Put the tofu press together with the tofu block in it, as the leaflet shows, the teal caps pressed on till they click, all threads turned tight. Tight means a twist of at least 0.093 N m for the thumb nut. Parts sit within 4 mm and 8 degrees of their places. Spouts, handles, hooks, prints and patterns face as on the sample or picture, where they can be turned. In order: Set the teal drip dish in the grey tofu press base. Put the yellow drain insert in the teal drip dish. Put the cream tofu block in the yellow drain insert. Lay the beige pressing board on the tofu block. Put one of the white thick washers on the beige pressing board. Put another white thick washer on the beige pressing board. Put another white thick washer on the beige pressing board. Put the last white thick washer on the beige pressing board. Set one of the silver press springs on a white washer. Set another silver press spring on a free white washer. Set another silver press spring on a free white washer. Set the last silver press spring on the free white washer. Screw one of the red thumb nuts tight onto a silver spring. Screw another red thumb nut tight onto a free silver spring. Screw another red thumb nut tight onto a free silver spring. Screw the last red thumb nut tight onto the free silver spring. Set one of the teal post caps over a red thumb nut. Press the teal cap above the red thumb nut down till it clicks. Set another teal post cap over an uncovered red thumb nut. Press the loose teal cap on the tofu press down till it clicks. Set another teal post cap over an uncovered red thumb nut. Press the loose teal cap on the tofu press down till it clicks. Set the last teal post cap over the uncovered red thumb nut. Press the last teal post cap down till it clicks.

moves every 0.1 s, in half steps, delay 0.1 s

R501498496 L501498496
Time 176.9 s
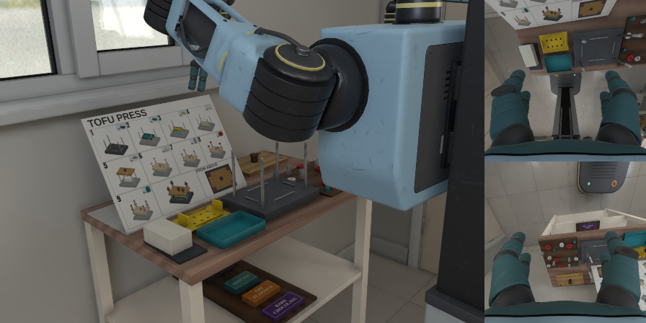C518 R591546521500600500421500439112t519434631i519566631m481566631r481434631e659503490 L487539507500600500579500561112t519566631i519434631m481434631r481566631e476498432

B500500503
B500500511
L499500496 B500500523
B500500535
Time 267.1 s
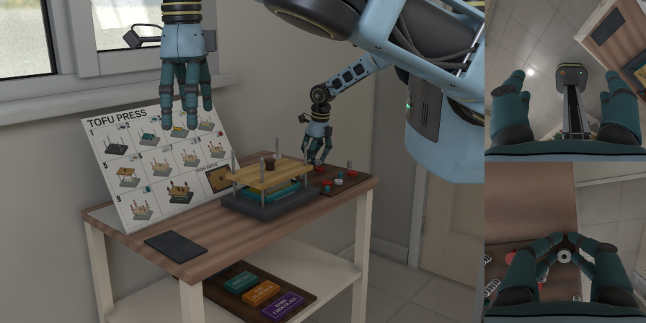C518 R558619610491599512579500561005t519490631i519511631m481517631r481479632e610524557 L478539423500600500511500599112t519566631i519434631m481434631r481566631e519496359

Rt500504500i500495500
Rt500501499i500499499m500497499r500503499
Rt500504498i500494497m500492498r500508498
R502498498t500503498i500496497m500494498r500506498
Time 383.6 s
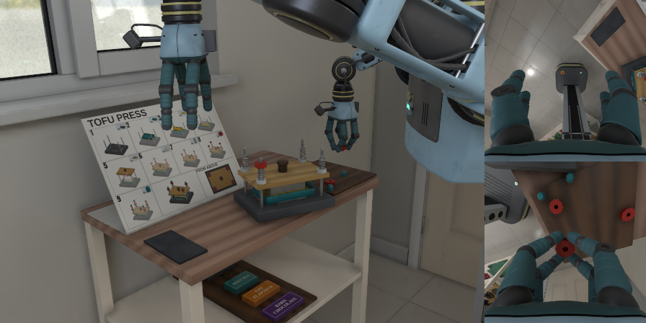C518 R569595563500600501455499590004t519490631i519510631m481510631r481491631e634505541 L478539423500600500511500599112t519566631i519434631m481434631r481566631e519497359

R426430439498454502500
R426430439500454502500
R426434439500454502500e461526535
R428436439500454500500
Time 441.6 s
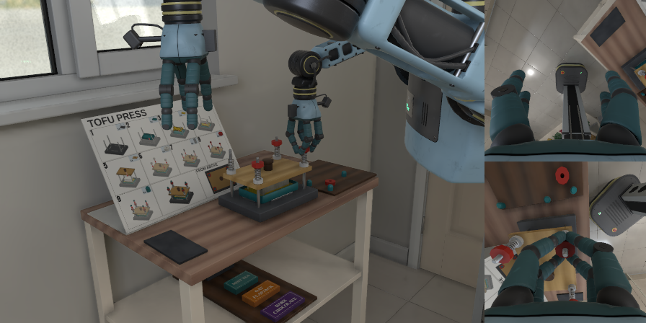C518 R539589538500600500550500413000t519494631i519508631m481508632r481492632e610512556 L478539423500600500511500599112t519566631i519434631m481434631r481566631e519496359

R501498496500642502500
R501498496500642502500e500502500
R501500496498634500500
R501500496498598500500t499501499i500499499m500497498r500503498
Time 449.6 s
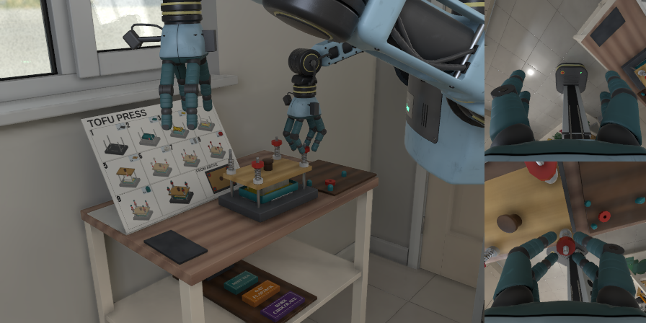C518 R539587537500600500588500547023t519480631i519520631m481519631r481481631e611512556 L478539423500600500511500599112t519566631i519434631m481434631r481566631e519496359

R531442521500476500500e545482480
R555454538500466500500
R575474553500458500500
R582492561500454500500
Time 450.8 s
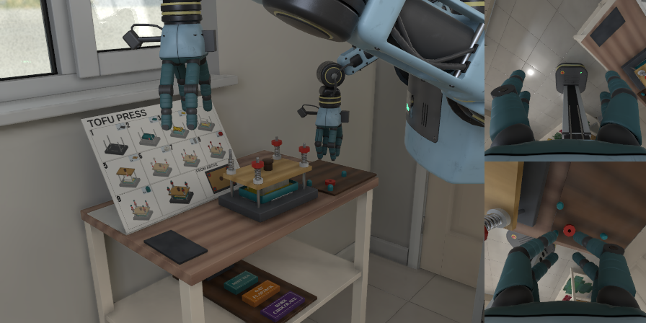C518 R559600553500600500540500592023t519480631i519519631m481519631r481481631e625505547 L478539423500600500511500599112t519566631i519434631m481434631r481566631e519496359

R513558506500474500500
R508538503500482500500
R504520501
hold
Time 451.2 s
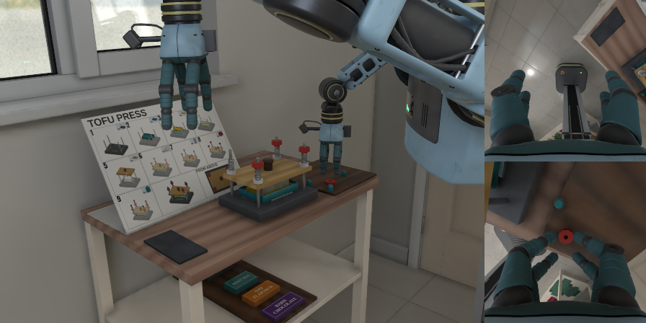C518 R561610554500600499526501596023t519480631i519519631m481519631r481481631e622508550 L478539423500600500511500599112t519566631i519434631m481434631r481566631e519497359

R502502498502498500500
hold
hold
hold
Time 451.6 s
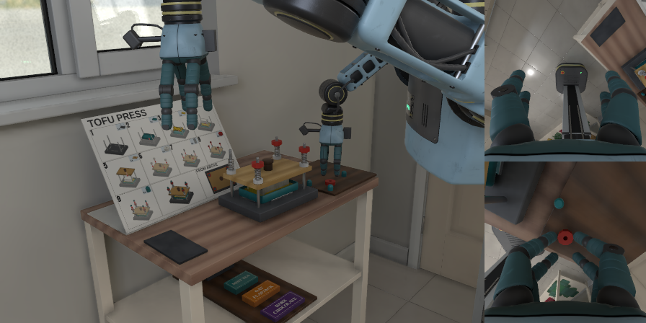C518 R561611555500600500525500597023t519480631i519519631m481519631r481481631e621508551 L478539423500600500511500599112t519566631i519434631m481434631r481566631e519497359

hold
R502508498
R502518498
R502534498
R502544498
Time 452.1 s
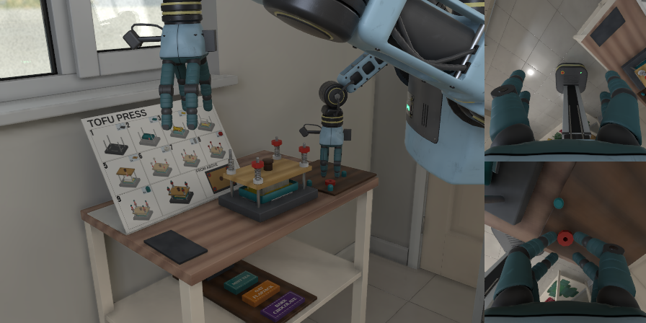C518 R561612555500600500525500597023t519480631i519519631m481519631r481481631e621508551 L478539423500600500511500599112t519566631i519434631m481434631r481566631e519497359

R502542498
R502532498
R503518496
hold
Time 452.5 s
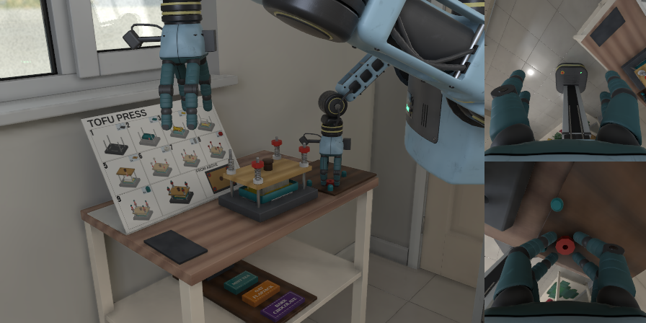C518 R561619555500600500525500597023t519480631i519519631m481519631r481481631e617511553 L478539423500600500511500599112t519566631i519434631m481434631r481566631e519497359

hold
Rt500505500i500496500m500495500r500505500
hold
Rt500505500i500496500m500495500r500505500
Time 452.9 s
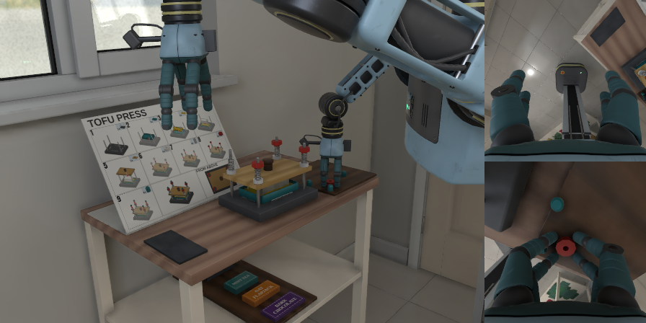C518 R561620554500600500525500597019t519483631i519518631m481517631r481483631e617511554 L478539423500600500511500599112t519566631i519434631m481434631r481566631e519497359

R500500498t500505500i500496500m500495500r500505500
Rt500505500i500496500m500495500r500505500
Rt500505500i500496500m500495500r500505500
Rt500505500i500495500m500495500r500505500
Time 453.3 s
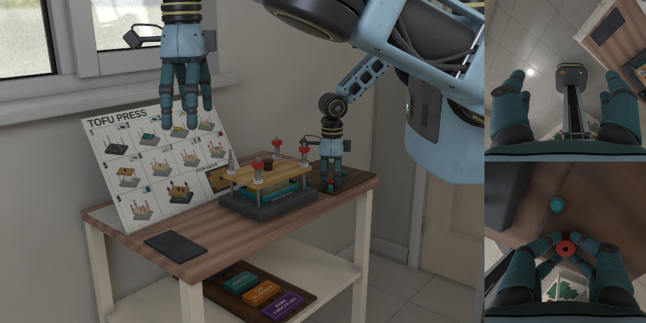C518 R561620554500600500525500597009t519489631i519514631m481512631r481488631e617512554 L478539423500600500511500599112t519566631i519434631m481434631r481566631e519497359

Rt499500500i500501500m500499500r500505500
Rt500503498i500495498m500495498r500504498
Rt500504498m500494497r500504497
R502498500i500494498
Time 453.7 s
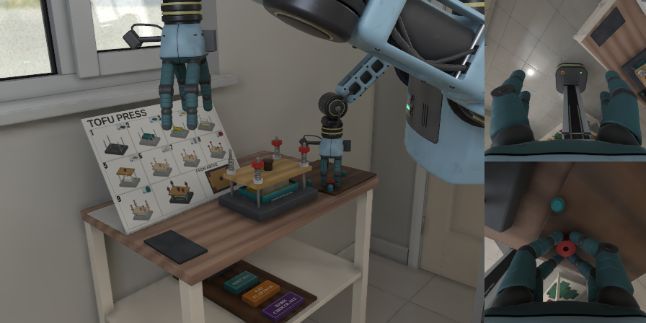C518 R561620554500600500525500597007t519490631i519513631m481510632r481490631e617512554 L478539423500600500511500599112t519566631i519434631m481434631r481566631e519497359

R502488498t500503499m500495498r500504498
R500476498
R498454498500494500500
R492432499500486500500e533482483
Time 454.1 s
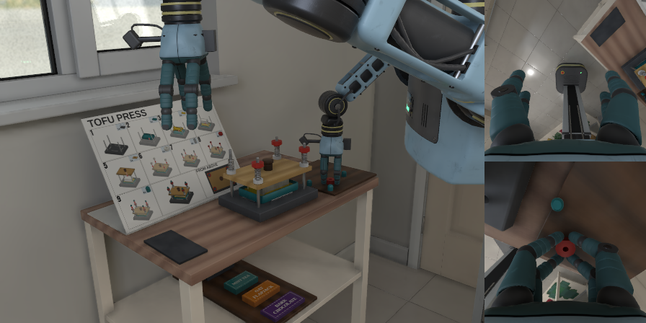C518 R561618555500600500525500597006t519491631i519513631m481509631r481490630e617511553 L478539423500600500511500599112t519566631i519434631m481434631r481566631e519497359

R479408503500474500500
R467394505500464500500
R454386507500456500500
R446382508500452500500
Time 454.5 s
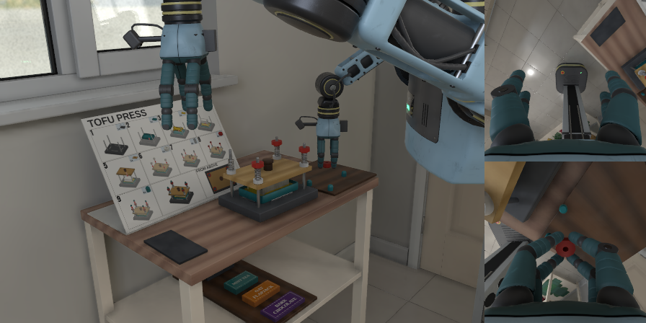C518 R557604555500600500511500599006t519491631i519513631m481509631r481490630e622508550 L478539423500600500511500599112t519566631i519434631m481434631r481566631e519496359

R438384507500452500500
R433386502498452500500
R422396495498450500500
R409408485500450500500
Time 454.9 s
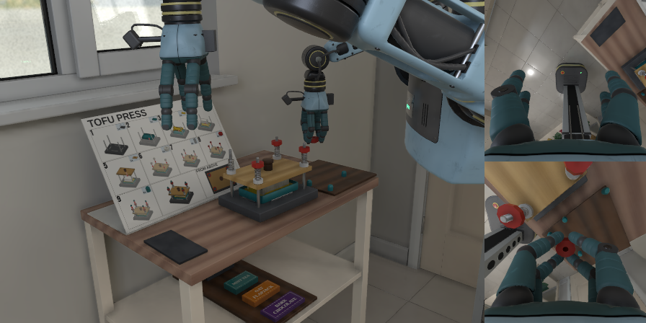C518 R548585557500600500484500599006t519491631i519513631m481509631r481490630e622508550 L478539423500600500511500599112t519566631i519434631m481434631r481566631e519496359

R399426471500450500500
R391444460500452500500
R386462449500452500500
R383478440500452502500
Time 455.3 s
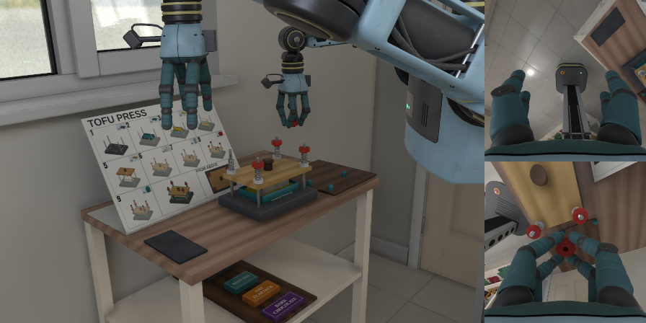C518 R531574553501600500458500591006t519491631i519513631m481509631r481490630e610515556 L478539423500600500511500599112t519566631i519434631m481434631r481566631e519496359

R384490437500450502500
R385496433500450502500e361578500
R387500433500452502500e361570484
R389504433502454502500
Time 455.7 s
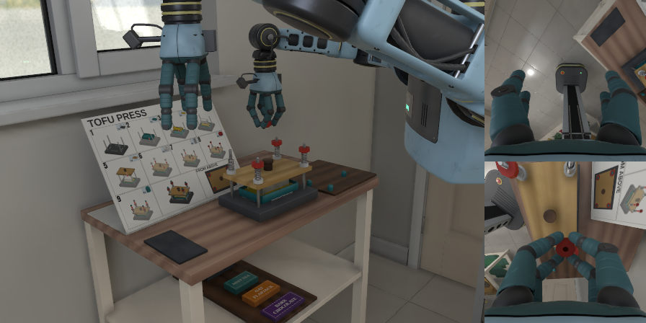C518 R512572543501600499435501576006t519491631i519513631m481509631r481490630e589528560 L478539423500600500511500599112t519566631i519434631m481434631r481566631e519496359

R401510441502458502500
R420516450502464502500
R446518466502474502500
R471518480500484502500
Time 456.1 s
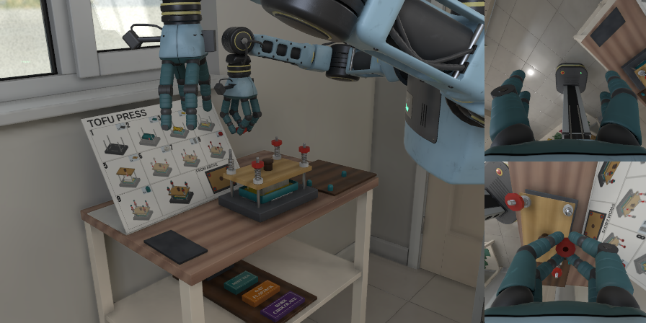C518 R497574534500600500419500559006t519491631i519513631m481509631r481490630e570536555 L477539423500600500511500599112t519566631i519434631m481434631r481566631e519496359

R487516490
R497512495500496500500
hold
hold
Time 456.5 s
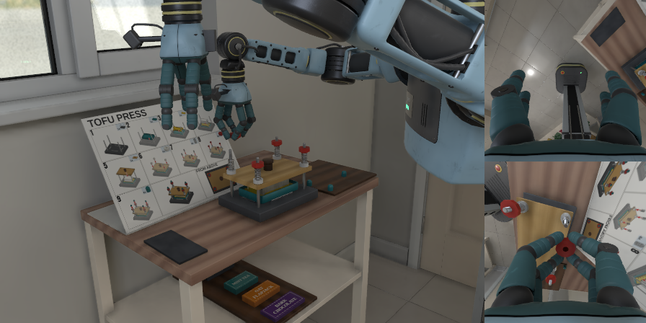C518 R494576533500600500416500555006t519491631i519513631m481509631r481490630e566538554 L478539423500600500511500599112t519566631i519434631m481434631r481566631e519496359

hold
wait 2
R499502492
R492504485
R487508476
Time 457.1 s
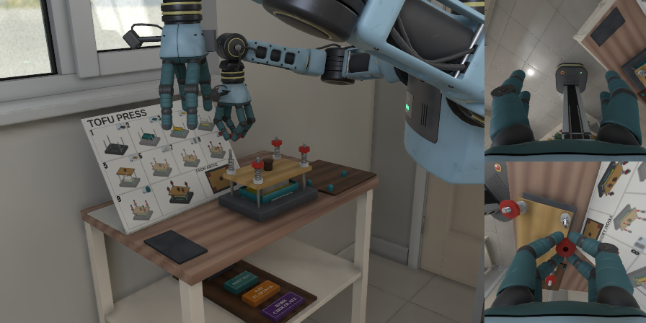C518 R494577532500600500416500555006t519491631i519513631m481509631r481490630e566538554 L478539423500600500511500599112t519566631i519434631m481434631r481566631e519496359

R484512471
R486516474
R490518482
R496516489500500502500
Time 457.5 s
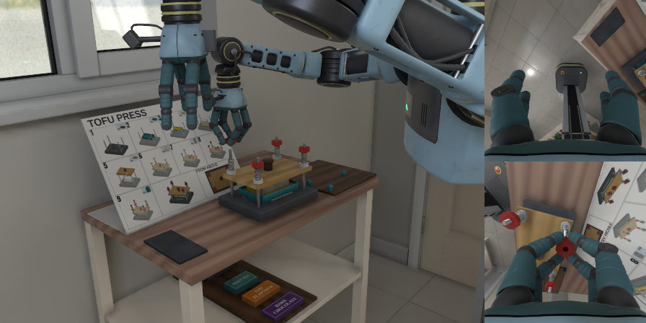C518 R491579529500600500416500555006t519491631i519513631m481509631r481490630e563540552 L478539423500600500511500599112t519566631i519434631m481434631r481566631e519496359

R501514494
R503512496
R502512498
R502516498
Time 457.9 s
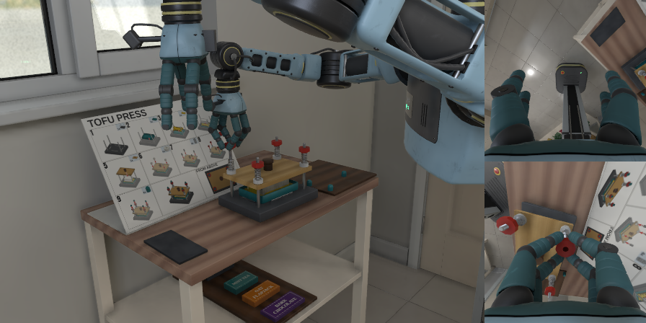C518 R490582528500600500416500555006t519491631i519513631m481509631r481490630e562540551 L478539423500600500511500599112t519566631i519434631m481434631r481566631e519496359

R502520498
R502524498
R502524498
R502522498
